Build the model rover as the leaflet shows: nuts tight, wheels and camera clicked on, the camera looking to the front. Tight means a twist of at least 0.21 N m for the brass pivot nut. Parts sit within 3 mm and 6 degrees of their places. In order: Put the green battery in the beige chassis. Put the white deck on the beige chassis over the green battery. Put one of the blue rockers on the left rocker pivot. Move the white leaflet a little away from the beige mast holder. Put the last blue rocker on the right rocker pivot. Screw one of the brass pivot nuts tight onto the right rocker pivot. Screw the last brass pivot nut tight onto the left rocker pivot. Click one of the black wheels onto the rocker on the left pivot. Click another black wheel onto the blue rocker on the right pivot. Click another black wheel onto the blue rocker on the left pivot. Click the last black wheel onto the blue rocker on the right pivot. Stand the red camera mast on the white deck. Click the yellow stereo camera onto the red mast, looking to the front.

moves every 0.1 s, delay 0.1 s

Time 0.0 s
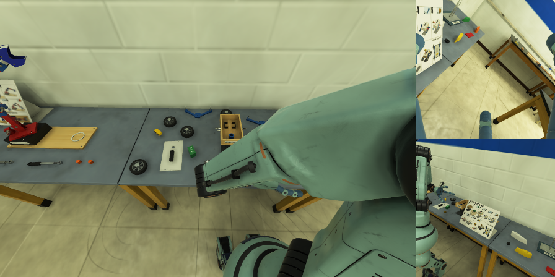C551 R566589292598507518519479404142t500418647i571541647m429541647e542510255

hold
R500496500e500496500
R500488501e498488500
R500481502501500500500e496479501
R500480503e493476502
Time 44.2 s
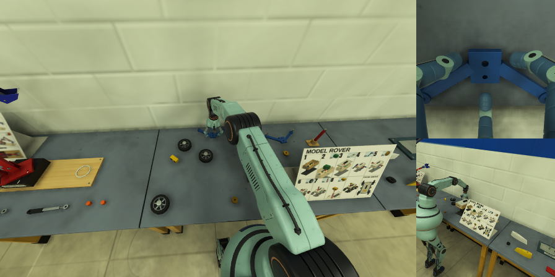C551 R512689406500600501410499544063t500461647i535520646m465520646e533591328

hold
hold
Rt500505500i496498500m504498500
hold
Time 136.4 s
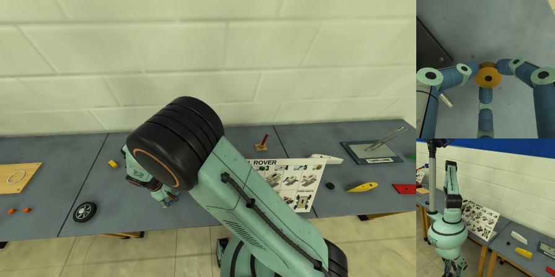C551 R462674297522598499414519453026t500483646i519511646m480512646e494540276

hold
R500500500
hold
B500502500
B500506500
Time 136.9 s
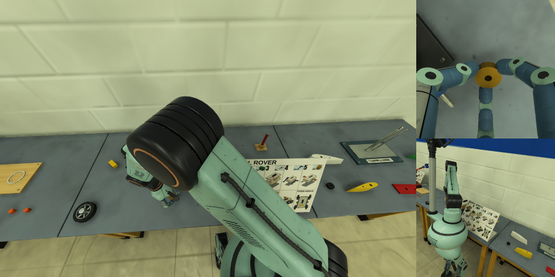C551 R462674297522597499414520453026t500482646i519511646m480512646e494540276

B500510500
B500514500
B499517500
B499520500
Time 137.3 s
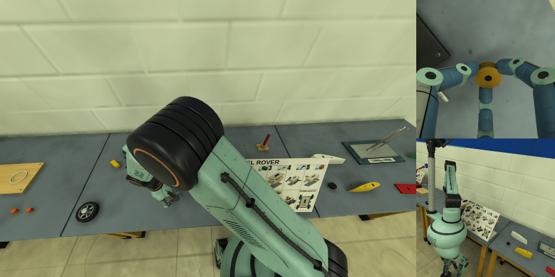C551 R462674297522597499414520453026t500482646i519511646m480512646e492540276

B499524500
B500527500
B500530500
B499533500
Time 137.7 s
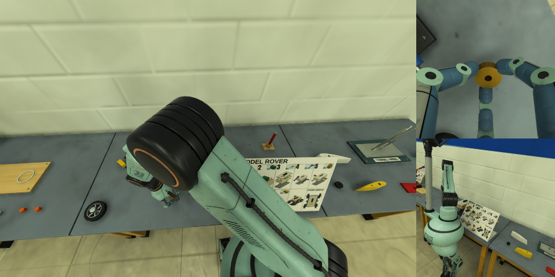C551 R462674297522597500414520453026t500482646i519511646m480512646e493540276

B499534501
B499536501
B499537500
B499538500
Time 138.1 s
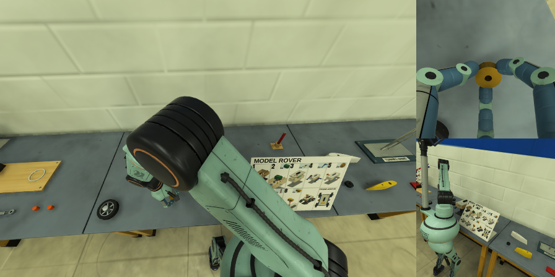C551 R462674297522597499414520453026t500482646i519511646m480512646e493540276

B499539500
B499539500
B499538500
B499537500
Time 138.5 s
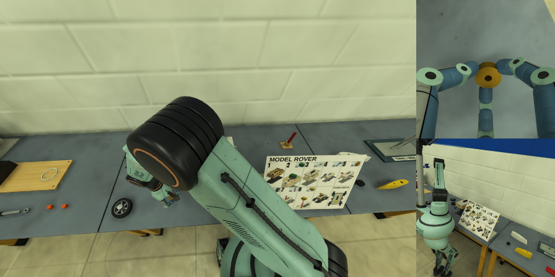C551 R462674297522597499414520453026t500482646i519511646m480512646e492540276

B499536500
B499535500
B499533501
B499531501
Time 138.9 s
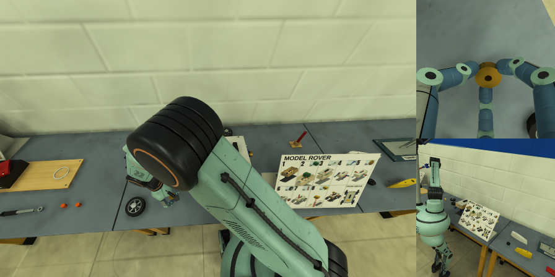C551 R462674297522597499414520453026t500482646i519511646m480512646e494540276

B499528500
B500525500
B500522500
B500518500
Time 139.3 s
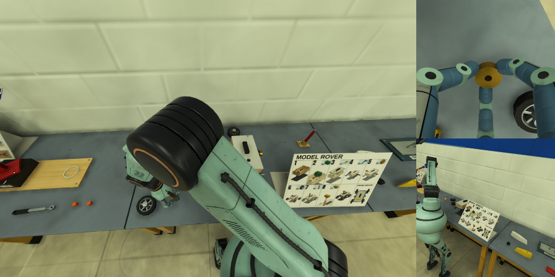C551 R462674297523597500414520453026t500482646i519511646m480512646e493540276

B499515500
B499511500
B500507500
hold
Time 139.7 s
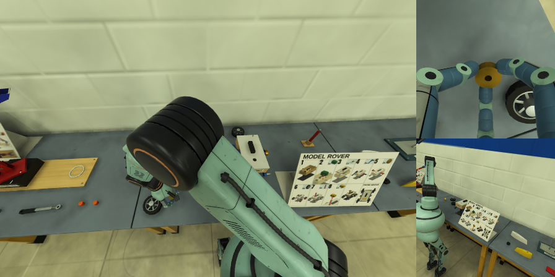C551 R462674297523597499414520453026t500482646i519511646m480512646e494540276

hold
hold
hold
hold
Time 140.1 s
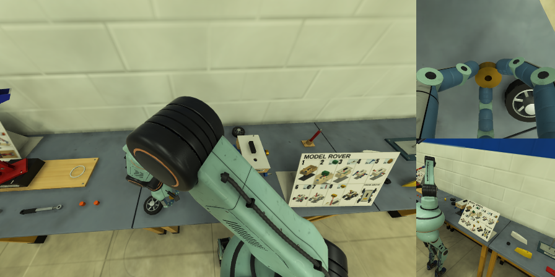C551 R462674297522597499414520453026t500482646i519511646m480512646e493540276

hold
hold
R507502506499494497500i488493494m511496495
R515504511497488493500
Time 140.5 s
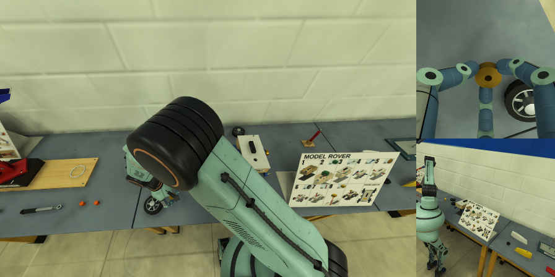C551 R462674297523597500414520452026t500482646i519511646m480512646e493541276

R522505517494483489500t500508496i487493494m512495495
R527505520492479486500t500510496i485492493m513493494
R532504523490478484500t500511495i484491492m515492493
R534503524488477482500i483491491
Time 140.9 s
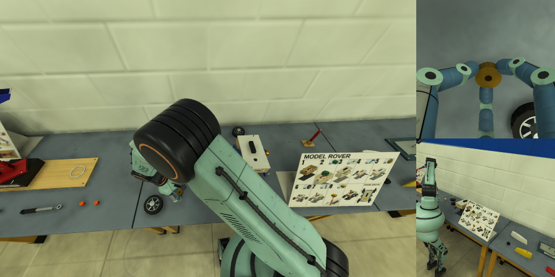C551 R473676304540592498435527429026t500483646i519512646m480512646e492547282

R535501524486477482500m516492493
R534500524484478482500
R533498524483479482500
R533497524482479482500
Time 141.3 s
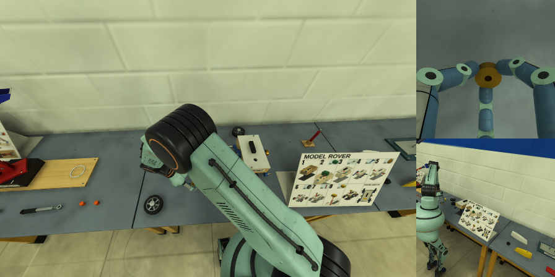C551 R487676314560580496465522409025t500483646i519512646m480512646e492553288

R531496523481480482500
R530496523480482482500
R529495524479483482500
R526494524479484482500
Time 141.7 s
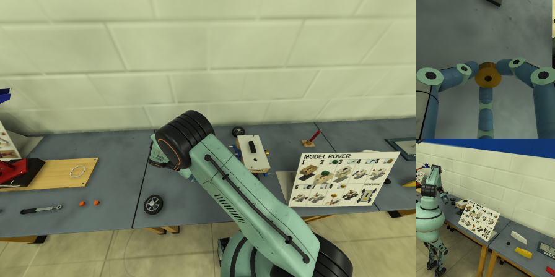C551 R503673325582558496499494400025t500483646i519512646m480512646e492566298

R524493523478485482500
R522492523477487481500
R519490523476488481500
R517490523476489481500
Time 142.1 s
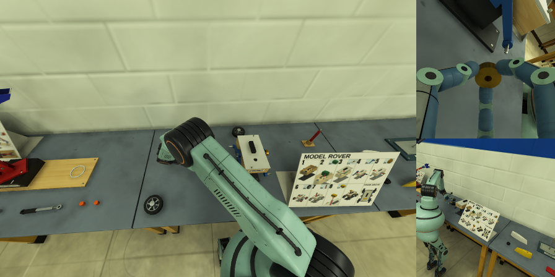C551 R514669336594533499513459410025t500483646i519512646m480512646e492578303

R516490521478492483500
R516491519479493483500
R519492516482495485500
R523493513485497488500
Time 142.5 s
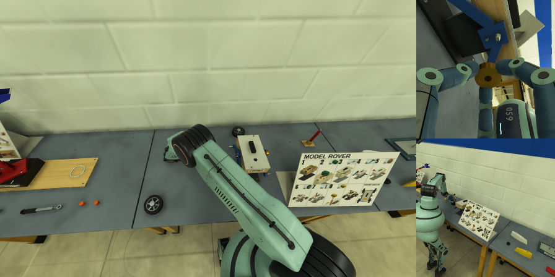C551 R521664344600509503508429430025t500483646i519512646m480512646e495587308

R523496509491498492500
R520498505496498496500
R512499501
hold
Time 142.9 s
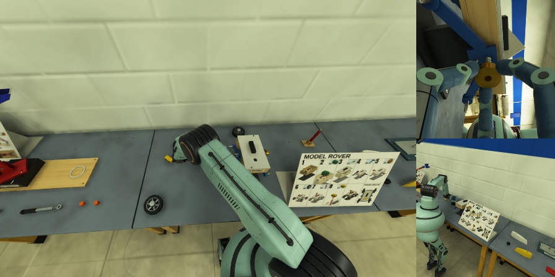C551 R529662348600499505502421439025t500483646i519512646m480512646e498588310

hold
hold
R503500499
R506500498
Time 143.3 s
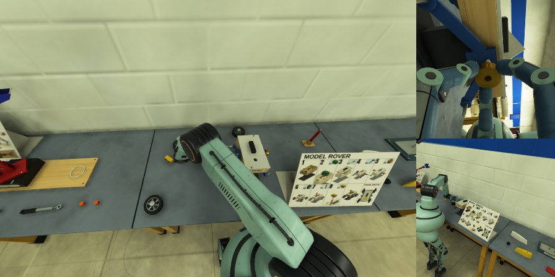C551 R531662347600499505503421439025t500483646i519512646m480512646e498587311

R507500497
R506501497
hold
R501500500
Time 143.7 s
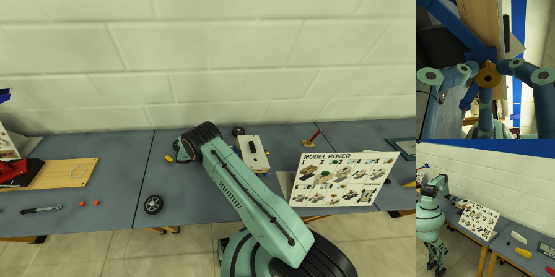C551 R534662346600499505503421439025t500483646i519512646m480512646e499586311

hold
Ri484490492m516493492
hold
R501500500
R502500500
R503499500
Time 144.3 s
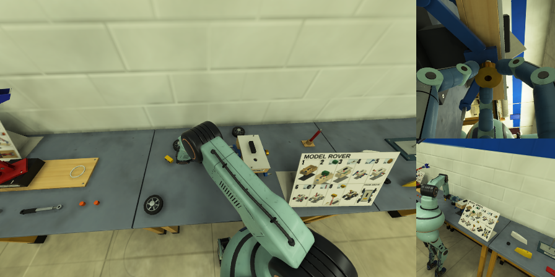C551 R534662346600499505503421439025t500483646i519511646m481512645e499586311

R504499500
R504500500
R503500501
R504500501
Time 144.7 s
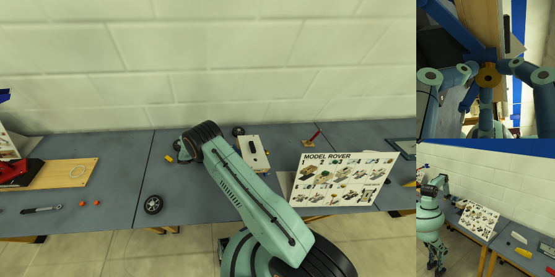C551 R535662346600499505503421439025t500483646i519511646m481512645e500585312

R505500500
R505500500
R505500501
R505500501
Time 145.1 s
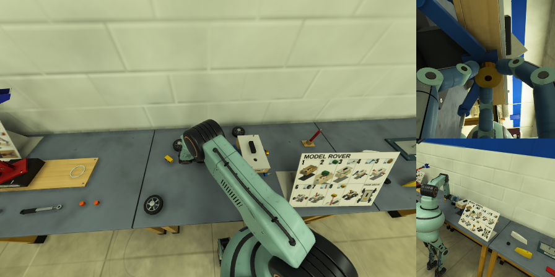C551 R537662347600499505503421439025t500483646i519511646m481512645e501585312

R504500500t500509496i486492493m513493494
R503500500t500510495i484491492m515492493
Rt500507497i488494495m511494496
Rt500508496i488493494m512494495
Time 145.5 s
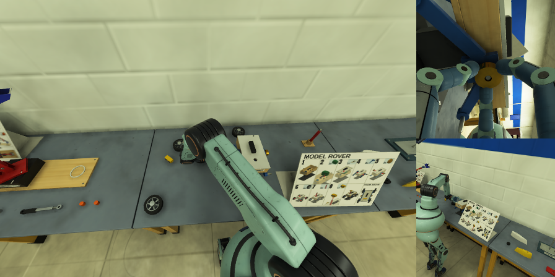C551 R539662347600499505503421439026t500483646i519511646m480512646e502584313

Rt500509496i486492493m514493494
Rt500507497i489493495m511494495
hold
R500500501513500501500
R500499501535500502500
R500498501551500503500
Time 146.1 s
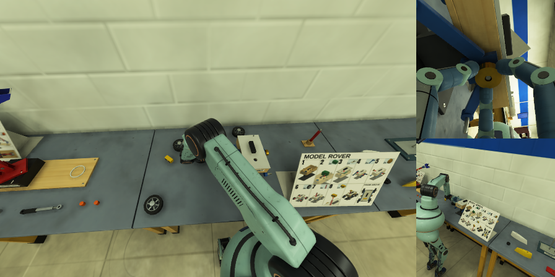C551 R539662347600500505503431428026t500483646i519511646m480512646e502584313

R500498501557501504500t500509496i486493494m513493494
R500498500558501504500t500510496i485492493m515492493
R500498500558500504500t500511495i483491492m516491492
R500498499557500503500
